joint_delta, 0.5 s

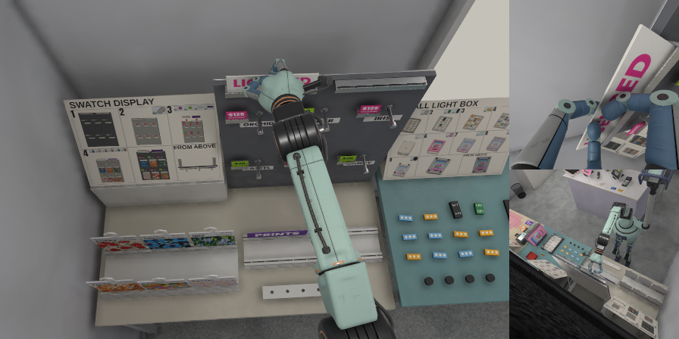R joints -11 29 54 -12 27 -154, 791 129 665, 91 9 -41, -42 20 -88, 18, tips 0 13 130, 17 10 108, -16 10 108. Torso joints 309. Base. Camera 207 200 1425, 41 -2 -91, -5 -100 0

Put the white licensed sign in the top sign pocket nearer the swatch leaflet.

R498500514486489510504t500507492i500500501m500500500 B500500500
